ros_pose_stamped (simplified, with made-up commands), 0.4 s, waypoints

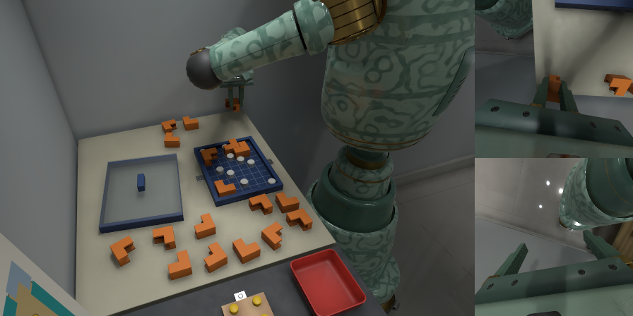R 131 -283 695, -26 4 -96, 3 100 3, 110. L 435 113 823, -1 -1 -100, 66 75 -1, 21. Base. Camera -202 898 1410, 48 -60 -64, -78 -63 0
right_pose: {position: {x: 0.1310, y: -0.2829, z: 0.6955}, orientation: {x: -0.012, y: -0.991, z: -0.017, w: 0.134}}
right_gripper: {position: 0.1100}
left_pose: {position: {x: 0.4350, y: 0.1127, z: 0.8230}, orientation: {x: -0.356, y: -0.935, z: 0.007, w: 0.001}}
left_gripper: {position: 0.0215}
base: {forward: 0.0000, left: 0.0000, turn_left: 0.000}

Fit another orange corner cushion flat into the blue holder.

right_pose: {position: {x: 0.1310, y: -0.2826, z: 0.6959}, orientation: {x: -0.012, y: -0.991, z: -0.017, w: 0.133}}
left_pose: {position: {x: 0.3591, y: 0.2359, z: 0.8302}, orientation: {x: -0.310, y: -0.951, z: 0.006, w: 0.002}}
left_gripper: {position: 0.0195}
